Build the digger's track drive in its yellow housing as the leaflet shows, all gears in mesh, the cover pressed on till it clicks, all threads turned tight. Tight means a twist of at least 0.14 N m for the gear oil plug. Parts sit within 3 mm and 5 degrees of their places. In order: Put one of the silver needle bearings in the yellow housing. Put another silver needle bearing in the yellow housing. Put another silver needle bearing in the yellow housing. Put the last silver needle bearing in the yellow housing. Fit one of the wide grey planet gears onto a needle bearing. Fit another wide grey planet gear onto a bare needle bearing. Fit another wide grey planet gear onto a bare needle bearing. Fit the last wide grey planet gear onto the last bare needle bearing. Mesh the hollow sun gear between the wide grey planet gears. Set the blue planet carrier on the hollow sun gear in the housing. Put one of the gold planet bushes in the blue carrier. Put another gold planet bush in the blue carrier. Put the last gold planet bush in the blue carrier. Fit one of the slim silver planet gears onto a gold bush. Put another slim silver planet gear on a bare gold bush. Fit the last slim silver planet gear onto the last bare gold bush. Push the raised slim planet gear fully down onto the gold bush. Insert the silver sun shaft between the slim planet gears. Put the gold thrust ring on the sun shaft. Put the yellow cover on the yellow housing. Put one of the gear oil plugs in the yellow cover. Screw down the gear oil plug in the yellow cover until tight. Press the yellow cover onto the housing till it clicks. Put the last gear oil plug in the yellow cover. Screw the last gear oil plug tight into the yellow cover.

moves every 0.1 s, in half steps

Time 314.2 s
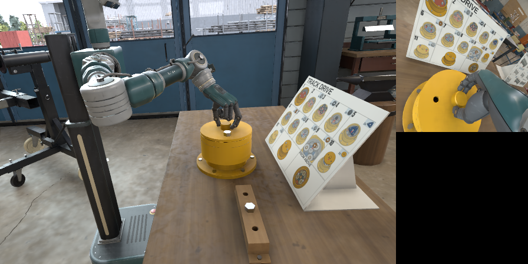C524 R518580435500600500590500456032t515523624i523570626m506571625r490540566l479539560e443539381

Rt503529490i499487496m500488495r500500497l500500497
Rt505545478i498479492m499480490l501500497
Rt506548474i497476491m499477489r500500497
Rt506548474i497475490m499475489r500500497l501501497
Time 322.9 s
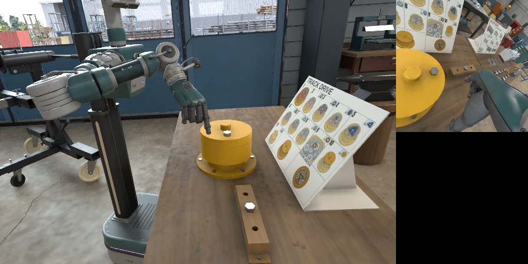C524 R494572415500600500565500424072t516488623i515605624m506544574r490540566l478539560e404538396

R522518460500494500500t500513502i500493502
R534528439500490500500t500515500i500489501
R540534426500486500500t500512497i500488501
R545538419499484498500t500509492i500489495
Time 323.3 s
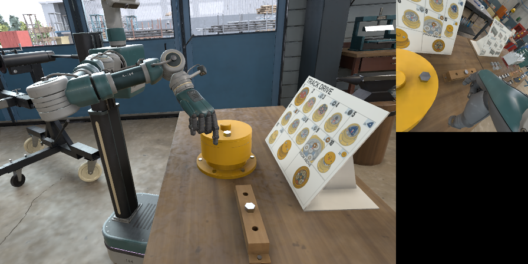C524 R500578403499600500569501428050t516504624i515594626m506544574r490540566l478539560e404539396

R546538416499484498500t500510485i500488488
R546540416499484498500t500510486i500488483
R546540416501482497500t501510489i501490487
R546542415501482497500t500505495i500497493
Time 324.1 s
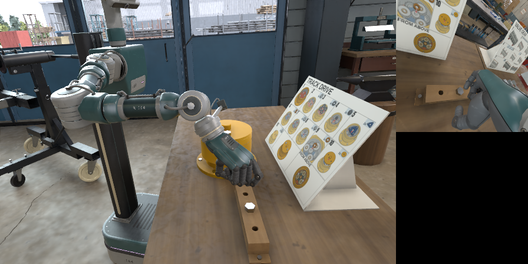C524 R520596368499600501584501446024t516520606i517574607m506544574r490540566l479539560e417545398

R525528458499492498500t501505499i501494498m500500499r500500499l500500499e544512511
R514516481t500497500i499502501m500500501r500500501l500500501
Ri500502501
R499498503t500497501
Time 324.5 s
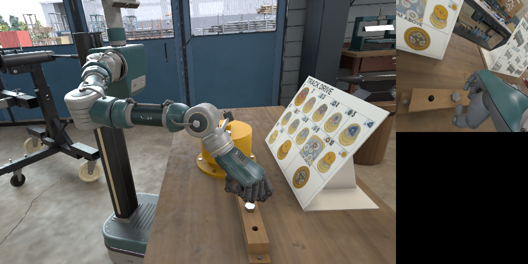C524 R523600362500600501586500449022t517521606i517573607m506544574r490540566l479539560e423547399

hold
R499500503t500501500i500498500
R503510503i500497499m500500499r500500499l500500499
R507522501t500508498i501491497m500500497r500500497l500500498
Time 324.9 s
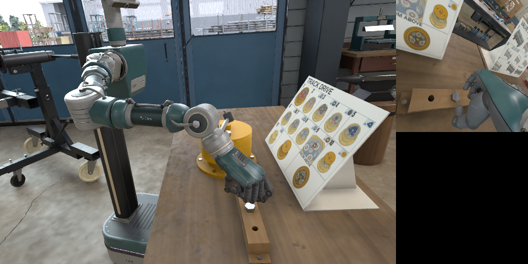C524 R524601361500600500586500449022t517521606i517572607m506544574r490540566l479539560e423547399

R508532499t500503499i500497499m500500499r500500499l500500499
R506532499t500500501i500502501m500500501r500500501
R502528504l500500501
R499520503r500500501
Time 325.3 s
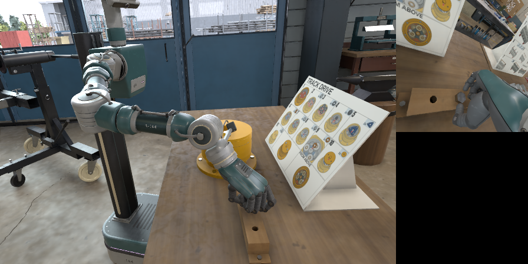C524 R525608361500600500586500449019t517523606i517571607m506544574r490540566l478539559e425550400

R499510503t500499500
hold
hold
Rt501503500i500497500
Rt501508500i501492500
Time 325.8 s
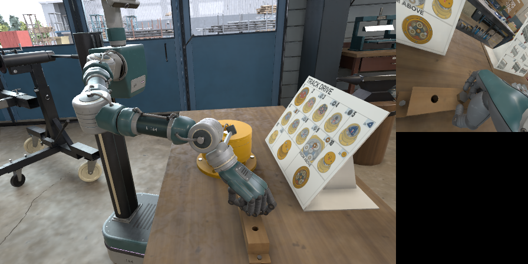C524 R525610361500600500586500449020t517523606i517571607m506544574r490540566l478539560e426551401

Rt501509500
Rt501506498i501494498m500500499r500500499l501500499
Rt500497500i500499500m500499500r500501500l501500500
Rt500500499i501494498m500500499r500500499
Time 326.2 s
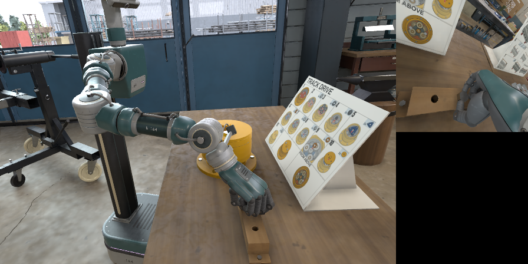C524 R525610361500600500586500449010t518529606i518564607m506544574r490540566l479539559e426551401

Rt501512495i503485493m500500497r500500497l500501498
Rt503525487i505476484m500500497l500500497
R497494503500498500500t503525486i505476484m500500497r500500497
R498472505500496500500t503527484i504474482m500500497r500500497l501501498
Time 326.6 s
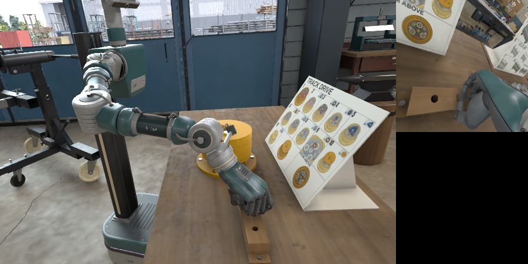C524 R525609361500600500586500450008t518530606i519562607m506543571r490540563l479539557e426551401

R498446510499492498500m500500497r500500497l501501498
R496420526499482498500t502527483i506473481m500500497r500500497l501501498
R495408544500472500500m500500497r500500497l500500498
R494414566500464500500t502525484i506474481m500500497l500500498
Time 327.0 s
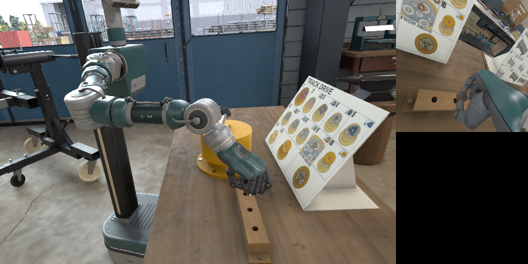C524 R525595365500600500592500460008t519531607i518563608m506544567r490540560l479540554e422546399

R493428579500462500500t502524485i506474482m500500497r500501497l500500498e479476492
R493442588500460500500t501523485i505475483m500500497l500501498
R492450591500460500500t501522486i505476484m500501498
R493460593501460502500t500521487i505477485r499501499
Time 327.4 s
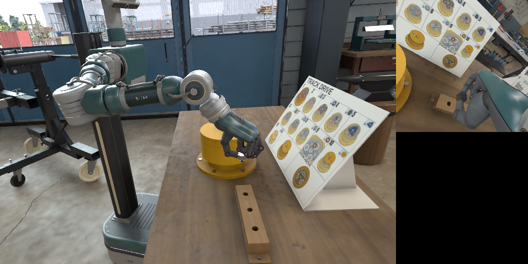C524 R524583382501600499599499487008t519530607i518562608m506544564r491541557l479541552e418542397

R493466593503460501500t500520488i504478486m500501499l500501499
R493472595502460499500t500519488i504479486r499501499
R493476595500462500500t500518489i504480487r500502499
R493478595500462500500t500517490
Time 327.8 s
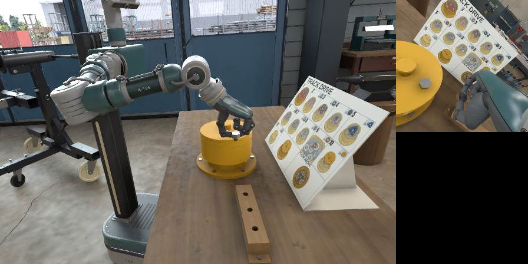C524 R522577401501600500599500515008t519530607i518562609m506545563r490542556l478542551e417542397

R493480595501460502500i504481488e514496503
R492486597501460502500e514494503
R493488599502460499500e519502505
R490492602502462499500t500516490e522506506
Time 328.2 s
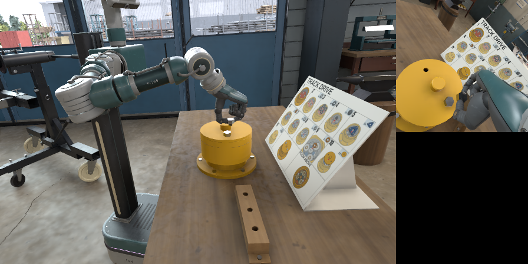C524 R521574421500600500591500542008t519530607i518562609m506545563r490543556l478542551e420541398

R492498606501462502500
R492506606500462500500
R492516602500464500500
R493530573500474500500
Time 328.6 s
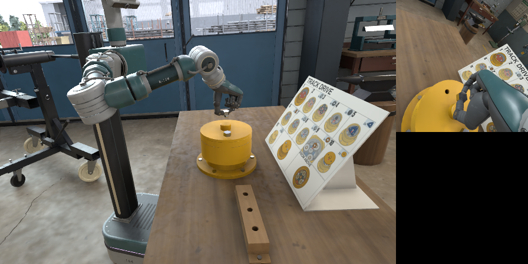C524 R520575442500600500576500565008t519530607i518562609m506545563r490543556l478542551e427544400

R496540541501484502500
R498528516
R499510507
hold
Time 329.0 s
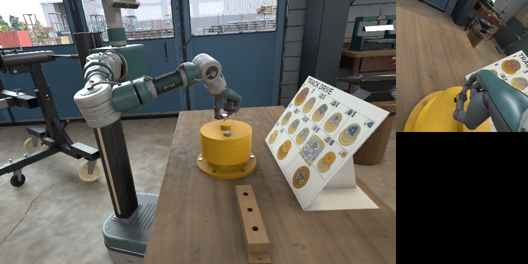C524 R519581448500600500571500570008t519530607i518562609m506545563r490543556l478542551e429546401

hold
R497502499501500497500
R498508496502500495500
R497514499
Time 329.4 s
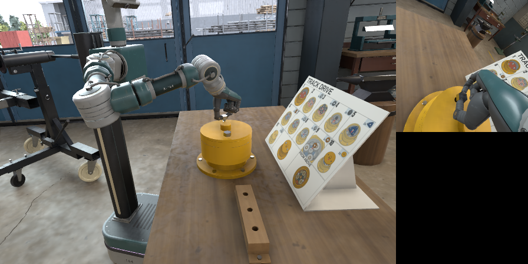C524 R519581447501600501571498570008t519530607i518562609m506545563r490543556l478542551e428547400

R498516501
R499512503
hold
Rt499517491i504480487
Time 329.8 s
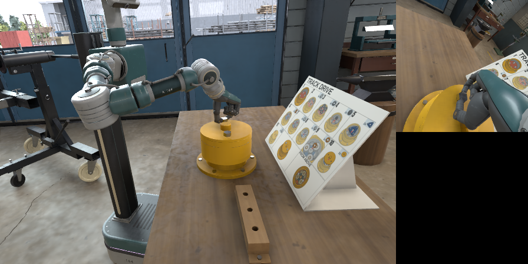C524 R519583447502600501571498570008t519530607i518562609m506545563r490543556l478542551e427548400

hold
hold
R499502503499502503500
R499502503497510503500
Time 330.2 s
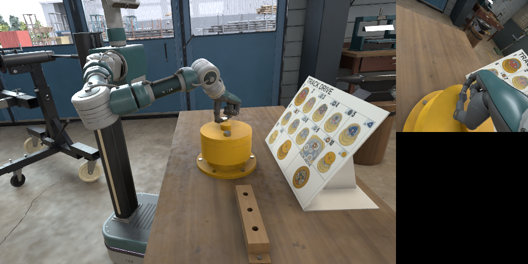C524 R519583447502600501572498570008t518530607i519562609m506545563r490543556l478542551e427548400

R496502502497542503500
R496504500499574503500t500518490
R495504498498592501500t501519489i503479486
R493504499498598501500
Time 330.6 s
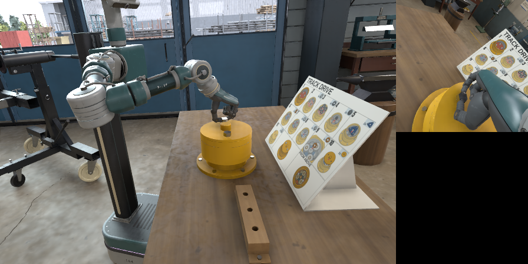C524 R519583447500600500594500533008t517530607i519562608m506545563r490543556l478542551e424546399

R493504499498600501500
R493504499498602501500i504478485e541502513
R494504501498602501500
R492504501498602501500
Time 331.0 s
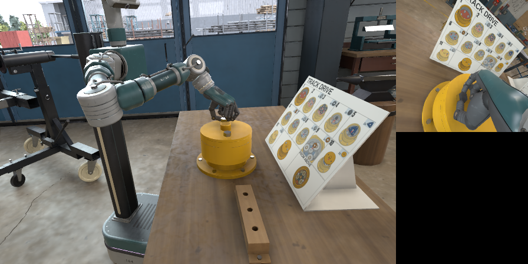C524 R519583447501600501593500464009t518530607i518562608m506545563r490543556l478542551e432547402

R492504501498602501500
R493504503496598502500t500516491i503482489e581494541
R493502503496566502500t500507497i501492496e556478528
R495502502498522501500t500499500i499500500e518474507
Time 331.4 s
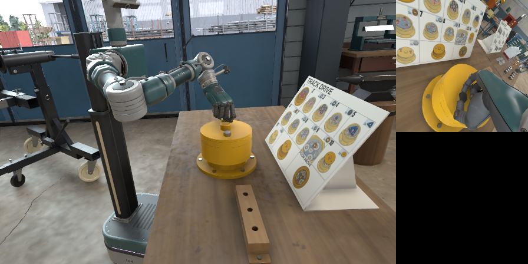C524 R518584447501600500554499416009t518530607i519562608m506545563r490543556l478542551e446546409

R496502502501464502500i499501500e469476479
R497502499501416502500t500497500i500502500
R497502499501390502500t499497500i500502500
R500500500500384500500t499495500i500506500m500500501r500499501l500500501
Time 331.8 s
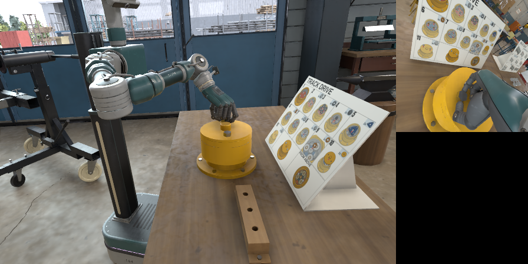C524 R518584447499600500586500449013t518527607i518565608m506545563r490543556l478542551e435543403

R502498504502388499500i499506500m500499505r500498504l500498504
R502496505502396499500t499498500i499505499m500499506l500499503
R502496505504402498500i500501499m500500506r500499506l501498505
R502496504504404498500i500499499m500500506l500500503
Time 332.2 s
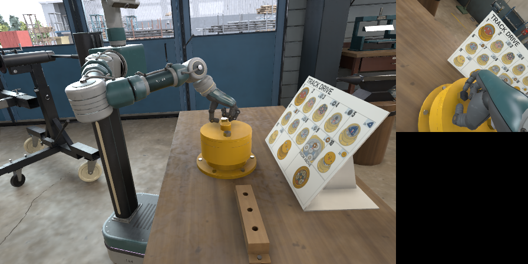C524 R518584447499600500598501521019t517524607i517571608m506544568r490541560l478540554e424542399

R502494504504404498500t500503499i500497500m500500506r500499506l501499505
R502494505503402497500t501505499i501492500
R502494505503402497500i501490501e543506514
R500496504502426499500t501508500i501495500
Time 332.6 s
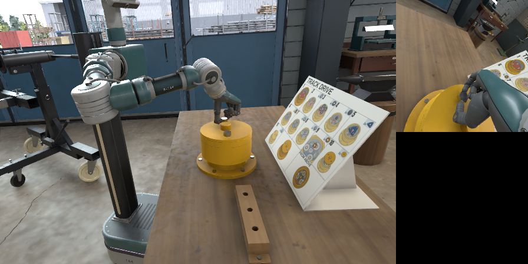C524 R519584447500600500562500578011t517528606i518564608m506544574r490540566l479539559e429544400

R499496503502462499500t500502500i500500499
R496500502500514500500t500505497i501492495m500500499r500500499l500500499
R498502501498562501500t501515491i504482488m500500497r500500497l500500497
R496502500498588501500t502521488i505477485
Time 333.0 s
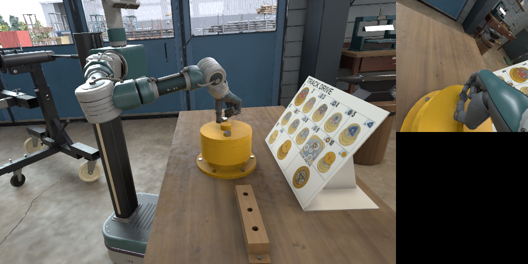C524 R519584447500600500565500576009t517530606i518563607m506544573r490540565l479539558e429543400

R496502500498596501500t503524487i506476484m500500497r500500497
R496502500498596501500t503524486m500500497r500500497l501501498
R496504500497596499500i506475483m500500497l501501498
R496504500497598499500m500500497r500500497l501501498
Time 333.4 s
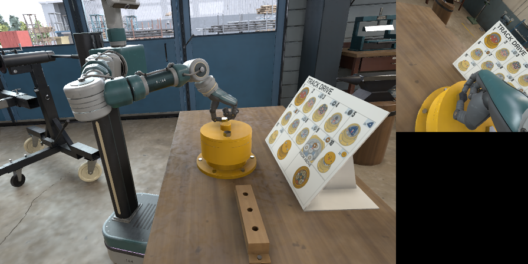C524 R519583447500600500598500520008t519531606i518563607m506544569r490540561l479540555e424541399

R494504501497602499500m500500497r500500497l500500498
R495504502498608501500
R495504502498614501500t500523486m500500497r500501497l500500498
R495504502497618499500
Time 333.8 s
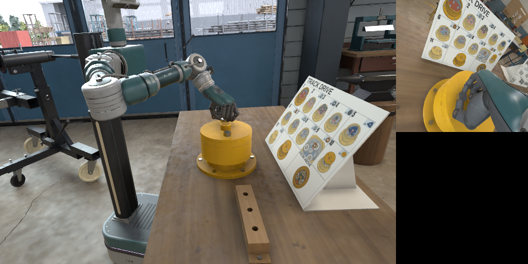C524 R518583447500600501585501447008t520531606i518563607m506544566r490540558l479540553e436543403

R495504504497602499500t499515492i503483491r500500499e583508545
R496504502497558499500t500503499i501497499m500500501r500499501l500500501
R496504502t500499500i499500500m500500502
R496504502498504501500t501498500i498502500r500500501
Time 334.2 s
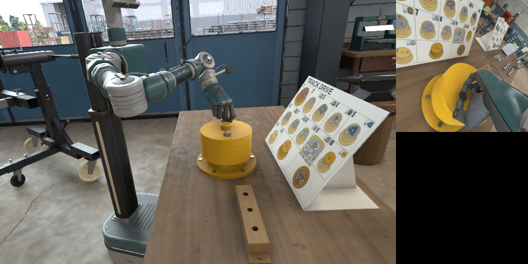C524 R518584448501600500553500415008t520531606i519564608m506544566r491540558l479540553e447544409

Rt500497500i499502500
Rt500497501i500503500
Rt499495501i500504500m500500502r500500502l500500502
Rt498496500m500500505r500500504
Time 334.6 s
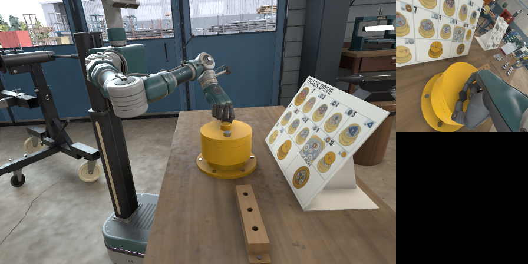C524 R517584447500600500552500414014t520527607i518567608m506544567r491540559l478540554e447544409

Rt497498500m500500506r500499504
Rm500500505r500500502l500500502
R501498502500482500500m500500503r500500502
R500498500502440499500r500500502
